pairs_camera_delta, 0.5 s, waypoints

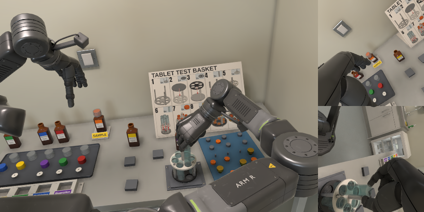R 92 134 842, -16 61 77, -80 38 -47, 11, tips 15 29 125, 16 65 125, 6 43 69, -10 41 61, -22 40 55. L -234 -38 727, 12 85 51, -2 52 -85, 96, tips 15 12 123, 21 -106 124, 4 -106 125, -13 -107 122, -28 -104 102. Base. Camera 721, -11 -85 -51

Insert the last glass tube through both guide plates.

R: position x=+1 y=+6 z=+3 rotation rx=+0.5 ry=+0.2 rz=+0.5 grip=-11 thumb thumb_x=+1 thumb_y=+6 thumb_z=-1 index index_x=+1 index_y=-5 index_z=-1 middle middle_x=+0 middle_y=+0 middle_z=+0 ring ring_x=+0 ring_y=+0 ring_z=+0 little little_x=+0 little_y=+0 little_z=+0 | L: position x=+0 y=+0 z=+0 rotation rx=-0.1 ry=+0.0 rz=+0.2 | base forward=+0 left=+0 turn_left=+0.0
